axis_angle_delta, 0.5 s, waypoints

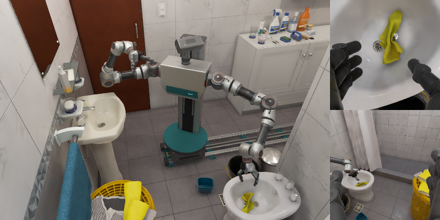R 409 -149 1178, 54 83 -17, 84 -54 6, 126, tips 0 -75 145, 23 74 147, 0 74 147, -23 74 147. L 475 616 483, 30 28 -91, -3 -95 -30, 70, tips 0 44 145, 23 -43 146, 0 -43 147, -23 -43 147. Base. Camera 1517 501 1815, -71 -33 -62, -40 92 -3

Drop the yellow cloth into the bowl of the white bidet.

right position: 0.0 0.0 0.0
left position: -0.3 -1.6 6.6; gripper: 7.0; thumb: 0.0 0.0 0.0; index: 0.0 0.0 0.0; middle: 0.0 0.0 0.0; ring: 0.0 -0.1 0.0
base: 0.0 0.0 0.0
